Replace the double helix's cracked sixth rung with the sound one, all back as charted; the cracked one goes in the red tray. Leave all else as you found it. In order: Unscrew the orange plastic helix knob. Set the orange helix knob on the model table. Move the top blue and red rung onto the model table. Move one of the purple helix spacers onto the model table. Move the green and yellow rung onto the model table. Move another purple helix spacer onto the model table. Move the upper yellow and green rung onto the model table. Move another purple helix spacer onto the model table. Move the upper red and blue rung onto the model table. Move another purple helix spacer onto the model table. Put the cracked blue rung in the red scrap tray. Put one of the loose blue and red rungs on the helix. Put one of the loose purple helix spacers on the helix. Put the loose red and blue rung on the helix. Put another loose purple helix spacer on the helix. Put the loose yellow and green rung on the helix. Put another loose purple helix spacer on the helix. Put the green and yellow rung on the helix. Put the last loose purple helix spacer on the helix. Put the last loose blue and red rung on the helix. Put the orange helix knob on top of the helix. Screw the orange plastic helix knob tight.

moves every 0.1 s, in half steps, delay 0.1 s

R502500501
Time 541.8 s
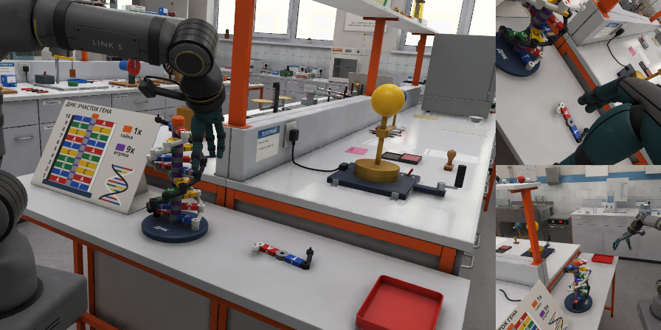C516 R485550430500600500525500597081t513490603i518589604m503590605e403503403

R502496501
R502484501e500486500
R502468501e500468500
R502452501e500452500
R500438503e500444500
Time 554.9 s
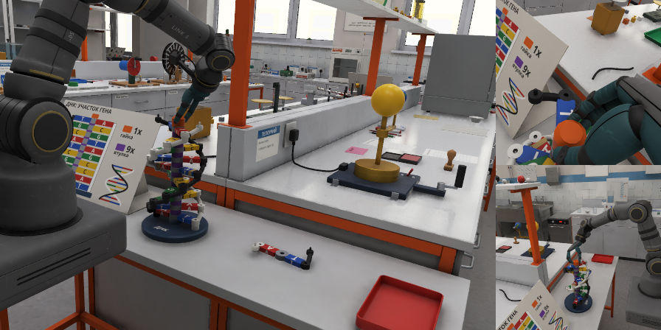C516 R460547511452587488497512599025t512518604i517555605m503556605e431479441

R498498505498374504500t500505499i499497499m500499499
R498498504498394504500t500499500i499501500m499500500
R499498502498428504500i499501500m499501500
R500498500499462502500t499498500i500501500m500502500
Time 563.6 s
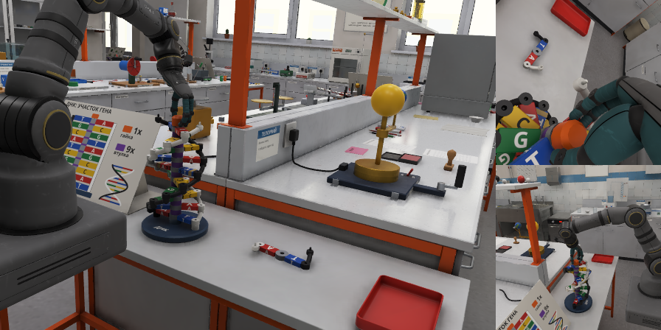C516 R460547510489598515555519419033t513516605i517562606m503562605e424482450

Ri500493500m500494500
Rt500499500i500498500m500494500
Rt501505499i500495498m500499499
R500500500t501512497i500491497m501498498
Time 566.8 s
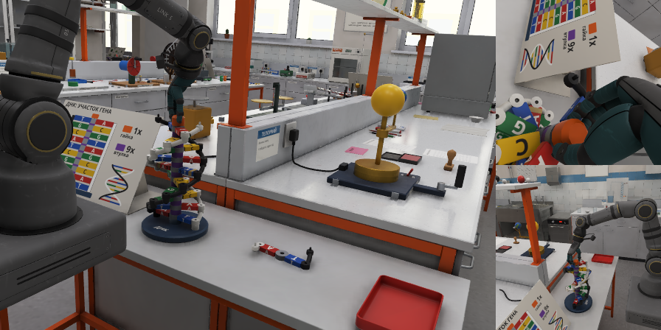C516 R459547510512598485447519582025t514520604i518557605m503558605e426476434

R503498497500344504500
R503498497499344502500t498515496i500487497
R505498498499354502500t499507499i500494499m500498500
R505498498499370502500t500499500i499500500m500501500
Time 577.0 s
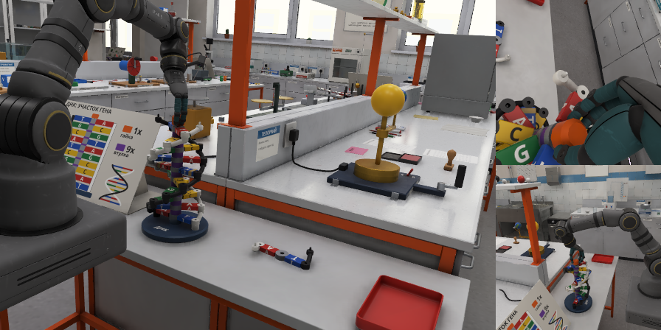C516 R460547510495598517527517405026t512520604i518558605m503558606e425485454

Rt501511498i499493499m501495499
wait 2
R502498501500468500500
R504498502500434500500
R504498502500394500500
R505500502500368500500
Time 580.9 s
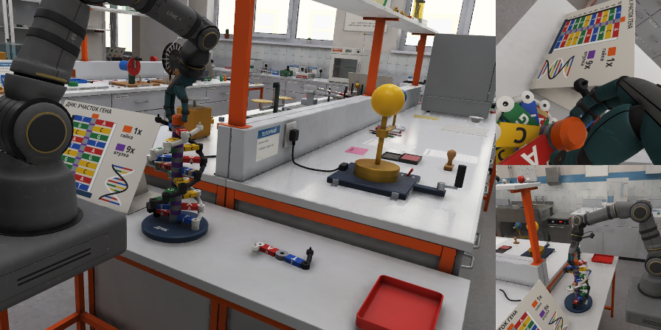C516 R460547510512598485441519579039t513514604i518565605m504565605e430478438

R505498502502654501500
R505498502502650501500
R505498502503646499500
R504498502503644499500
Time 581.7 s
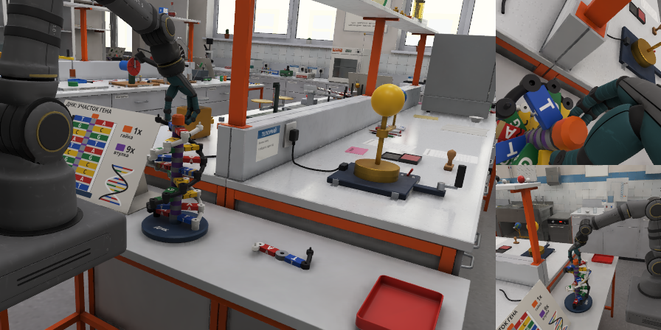C516 R459547510484598489581520555039t513514604i518565605m504565605e419474428

R507498499500658496500
R506498496497658497500
R504500495497658497500
R502500495496658498500
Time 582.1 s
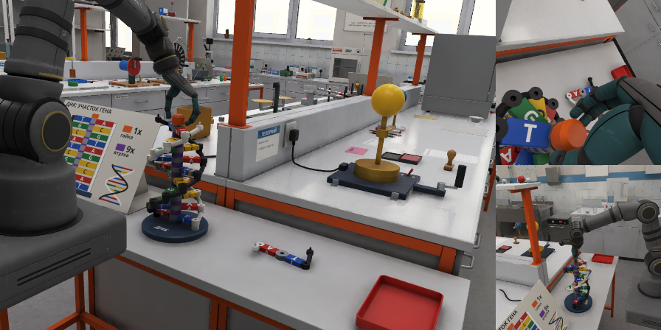C516 R460547511482598505595519475039t513514604i518565605m504565605e421476437

R500500496496654498500t500504500i499496500m500496500
R497500497498638499500t500505500i499495500m500495500
R497500497498612499500m500495500
R499500497498572499500t500504500i500496500m500495500
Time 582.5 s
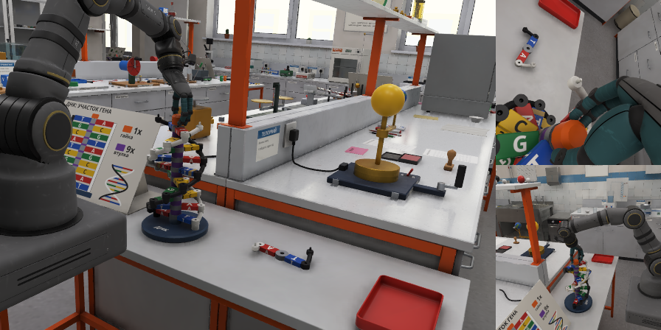C516 R460547510491598516547518414032t513517604i517562605m504561605e424482450

Rt500504500i500496500m500495500
Rt500499500i500496500m500499500
Rt500501500i501500500m500499499
Rt501507498i500497499m500497498
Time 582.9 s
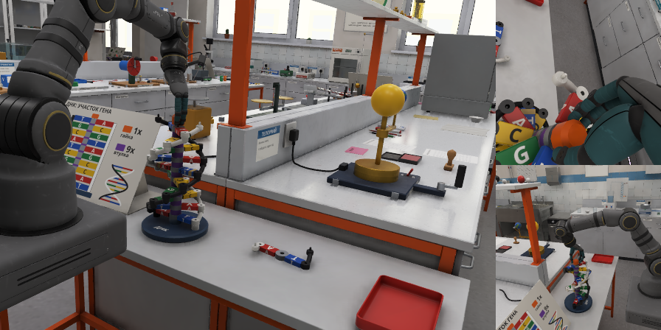C516 R460547510495598517526517405029t512517605i517559605m504559606e425485454

Rt501514497i500494498m500495498
R500498500t502517496i499491498m500494499
Rm500494498
Ri500491498m500493498
Ri500491498
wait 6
R502498501500468500500
R502498501500434500500
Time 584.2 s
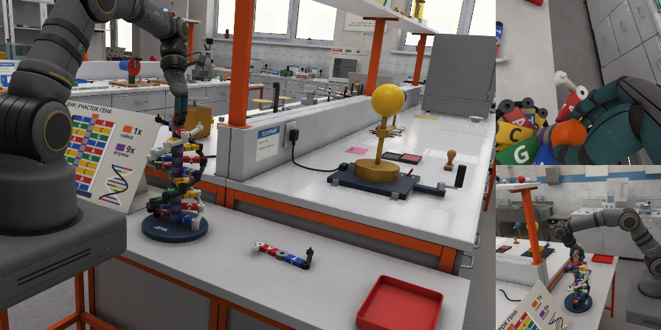C516 R460547510495598517527517405026t513520604i518558605m503558605e425485454

R504496502502394501500
R504496502502368501500t500513497i499492498m500495499
R503496503500352500500t499511497i499493498
R501496503500346500500t499513497i499492498
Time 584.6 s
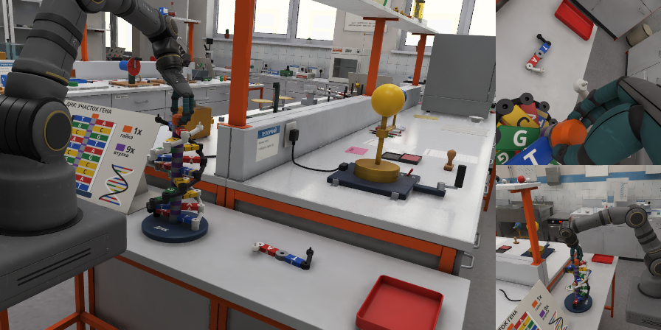C516 R460547510486598512572518433026t514520604i518558605m503558605e423481448

R501496503500344500500t499515496i500491498m501494498
R499496502500342500500t499516496
R499496502501342498500
R497496501501344498500
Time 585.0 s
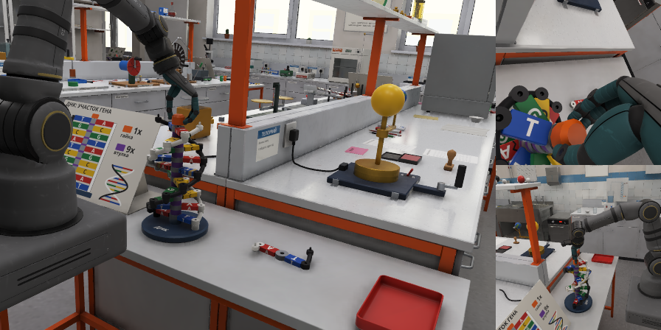C516 R460547511481598497598519510026t514520604i518558605m504558605e420476436

R497496501501348498500
R498496499503352499500
R500496500502356501500
R500496500502358501500t499514496i499489497
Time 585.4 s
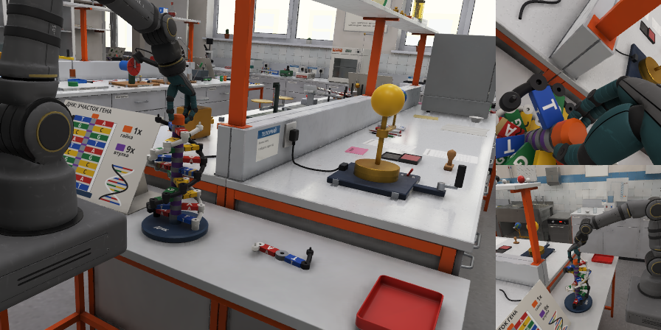C516 R459547511490598484558519579026t513521604i518559605m504559606e419474427

R500496500502356501500
R501496498504350502500
R501496498503346503500
R501496498503342503500
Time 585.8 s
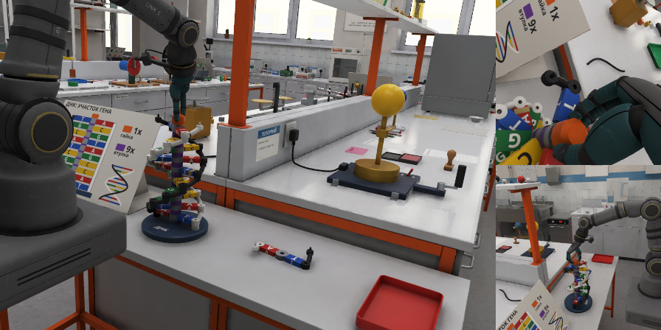C516 R459547510504598481486519597026t513521604i517559605m504559606e422474430

R501496498501342503500
R502496496501342503500
R502496496498342504500
R502496496498342504500
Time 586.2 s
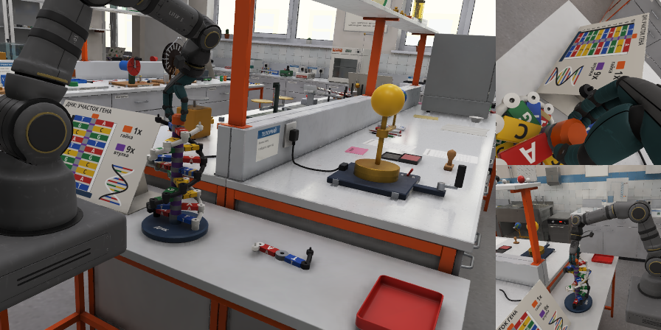C516 R459546510517598491417519553026t513520604i517559605m504559605e430478439

R503496497498354504500
R503494497499370502500
R503496497499404502500
R503498499499442502500
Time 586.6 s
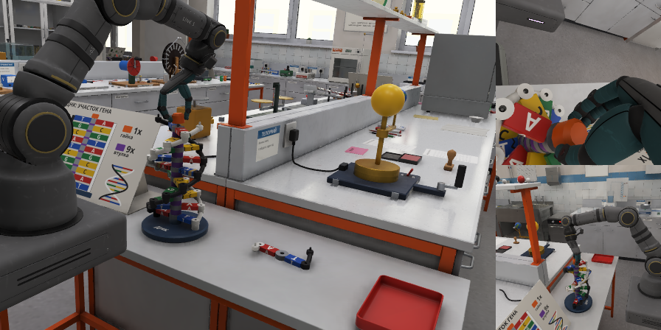C516 R460546510518598505404518480025t512521604i517558605m504559606e437485448

R503498499
R503498499497490501500
hold
hold
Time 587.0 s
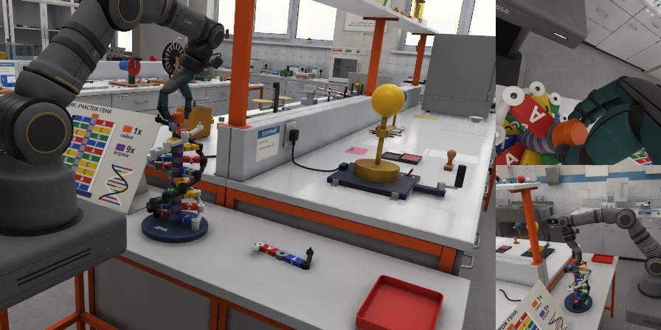C516 R460546510516598507409518463025t512521604i517558605m504559606e438487451

hold
R500482500500506500500
R502464501500516500500
R503438499500540500500t502514497
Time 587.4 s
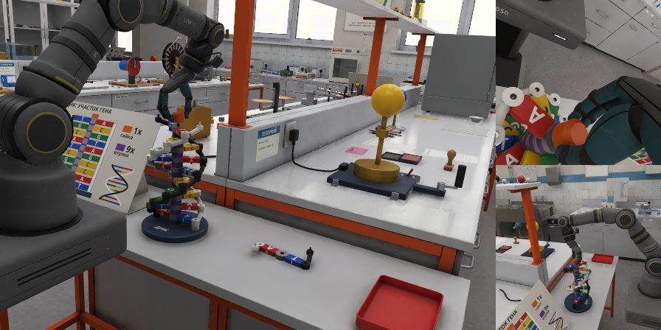C516 R460545510516598507409517464025t511521604i517558605m504559606e438487451

R510424498500562500500
R534432489500576500500
R562450479502584501500
R601476466503592503500
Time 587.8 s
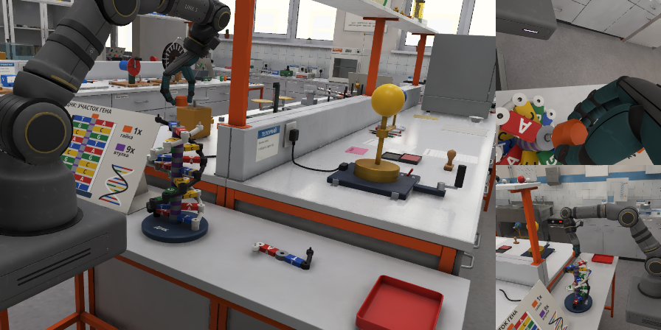C516 R462534509518598501402518494025t512520604i517558605m504559605e437485448

R631498455503600503500
R645526449503606503500
R641556449504608502500e526500476
R616594455504602502500e515498481
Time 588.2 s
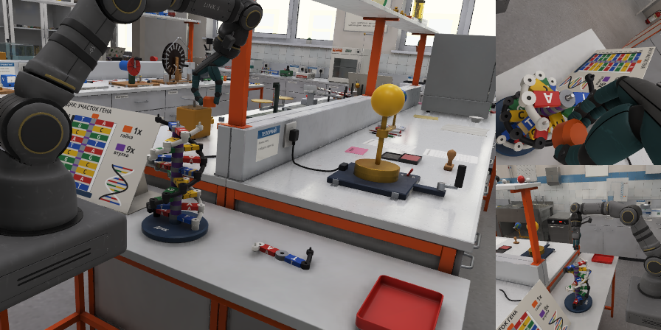C516 R481535503515599494412516546025t512520604i517558605m504559605e441484443

R586626464504592500500
R553652473504578500500
R528668482503564499500t503515496
R513674486503554499500
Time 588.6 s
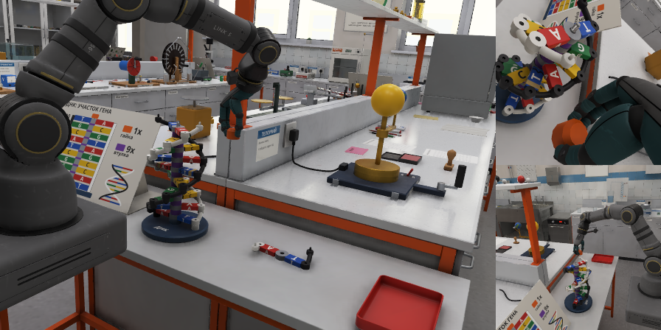C516 R495554497509599490445514582025t512520604i517558605m504559605e444484441

R504678491503544499500
R501678494503536497500
R499678497503528497500
R499672497502522496500
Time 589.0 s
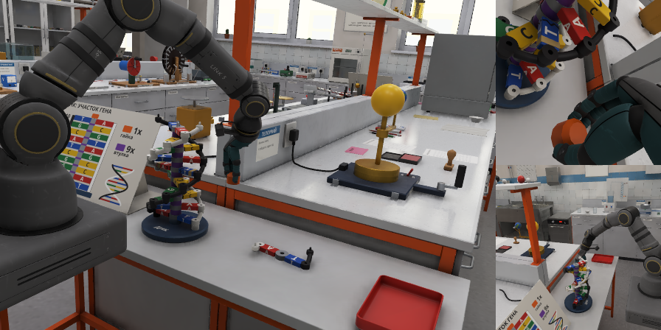C516 R496582496507599489466512593025t513520604i517558605m504558605e448488443

R498660499501516498500
R497632501501512498500e550562520
R497600501e539552515
R497560501e522532510
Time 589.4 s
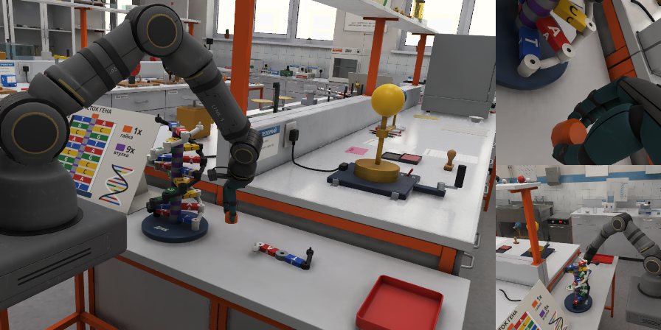C516 R496606496506599489476512596025t513520604i517558605m504558605e457497447

Re512518503
R499512502503500499500
hold
hold
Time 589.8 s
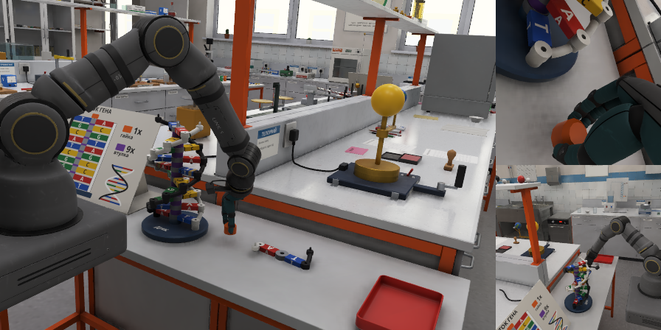C516 R496611496507599490477511597025t513520604i517558605m504558605e460502448

hold
Rt500514496
hold
hold
R500516500497500501500
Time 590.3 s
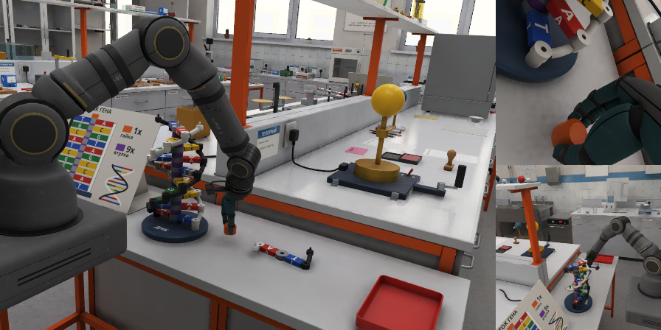C516 R496611496507599490477511597025t513520604i517558605m504558605e461502447

R500532500497500503500
R500540500
R500536500498500504500t501511497i500493498m500495498
R500524500t500504499i500498499m500498499
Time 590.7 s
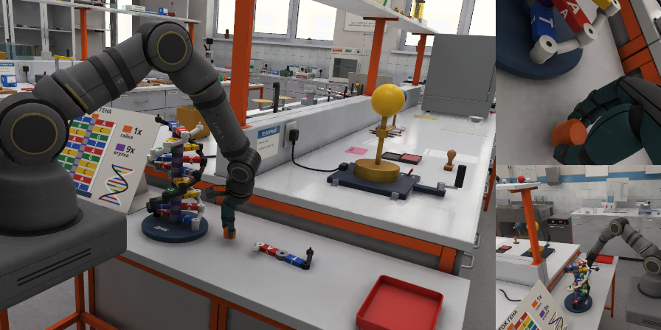C516 R496615496506599489476512596025t513520604i517558605m504558605e462505448

Rt500499500i500501500m500501500
Rt500499500i500502500m500502500
R500498500t500498500i500502500m500502500
R500478500t500498500i500502500m500502500
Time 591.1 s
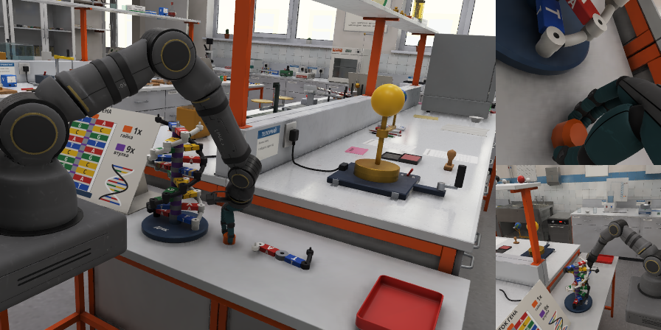C516 R496618496504599489476512596029t512518604i518559605m504560605e463507449

R500452500t500495500i500505500m500506500
R501414498500502500500m500505500
R501380494499504502500i500504500
R501354478499516506500
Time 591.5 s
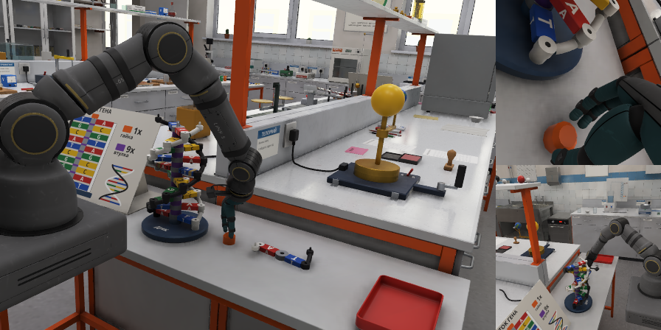C516 R496612496505599489477512596037t512515604i518564605m504565605e461503448

R498342460501528512500e426408460
R497340437503544519500
R494342425503556523500
R485342434507562525500
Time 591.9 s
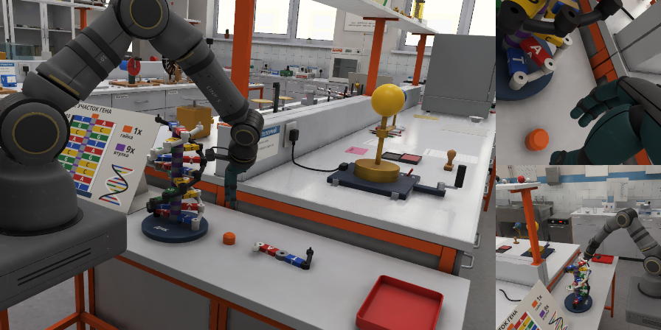C516 R496589491499599489488510599040t512513604i518565605m504566605e450489442

R475338454508566526500
R459342493509564524500
R448346527508560521500
R436356559510552517500
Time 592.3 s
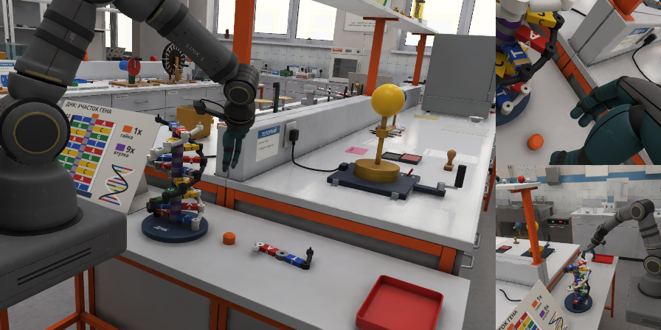C516 R492564483484599496521507598040t512513604i518565605m504566605e435477431

R431366577511548516500
R419388589513546515500
R408414593515546515500
R399458589519544517500
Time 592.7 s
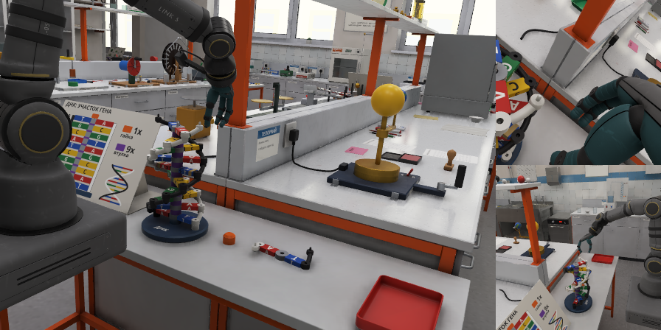C516 R481542494476597507546505588040t512513604i518565605m504566605e422473423

R395498578522538519500
R410526559521528516500
R433536538516520514500
R461528520
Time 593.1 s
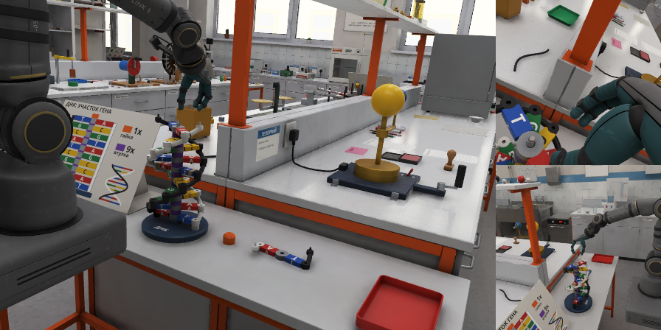C516 R465539507471593523564501577040t512513604i518565605m504566605e415473418

R483518510505506504500
hold
R499502502
hold
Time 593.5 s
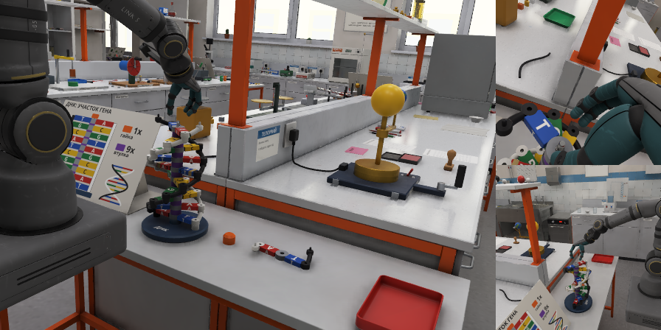C516 R460542510469591528568501574040t512513604i518565605m504566605e415473417

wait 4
R502500501
R501502503
hold
hold
R502500501
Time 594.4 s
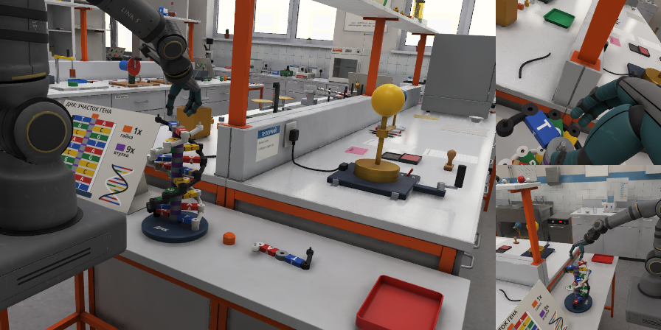C516 R460542510469591528568501574040t512513604i518565605m504566605e415473417

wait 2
Rt500499501i500502501m500499500
Rt500494501i499507501m500491496
Rt500486501i497515501m500478483
Rt501480499i496520499m501473467
Rt500481498i496517498m502480463
hold
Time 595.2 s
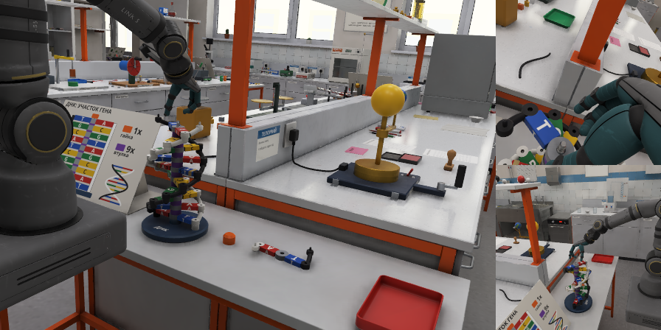C516 R460542510469591528568501574048t512502605i515580606m504545590e415473417

Rt500494499m500499489
Rm500500496
Rm500500498
R502502501t500505501i500495501
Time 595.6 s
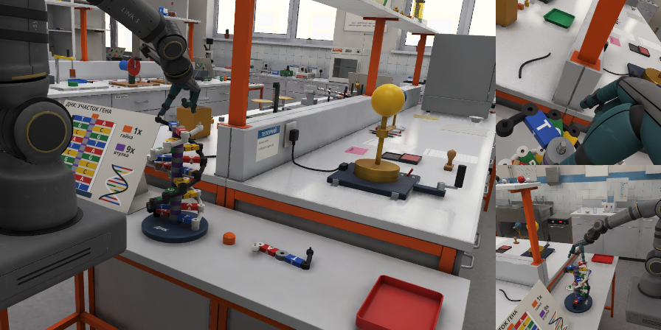C516 R460542510469591528568501574061t512489603i513587604m505537564e415473417

R502506501t500511502i500489501
R502510501t500513501i500488500
R502514501i500492499
R502514501t500508499i500492499
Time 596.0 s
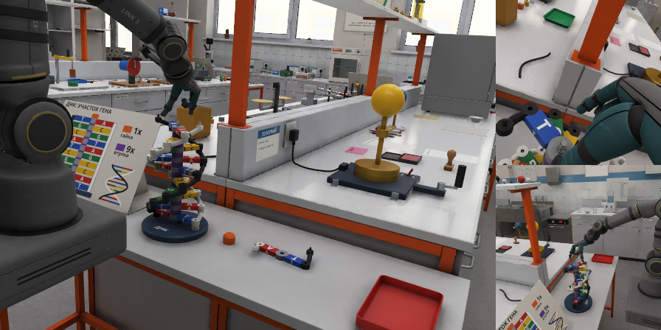C516 R460543510469591528568501574047t513497605i513577606m505537563e415473418

R502514501t500505499i500495500
R502514501t500509499i500494500
R503516499t500504500i500495500
R503516499t500503500
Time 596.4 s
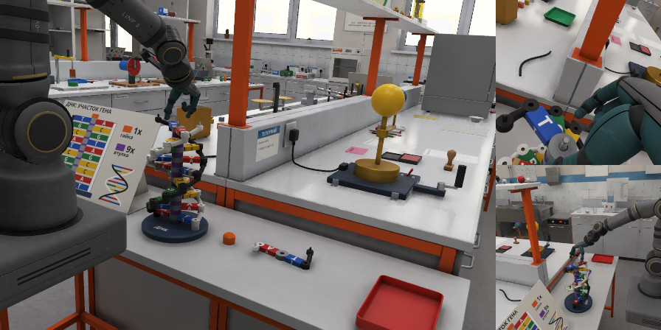C516 R460545510469591528568501574034t513507605i513569605m505537563e416473419

R502516501t500499500i500499500
R502514501t500504500i500496500m500500499
R502514501t500501500i500499500
R502514501t500502500i500498500
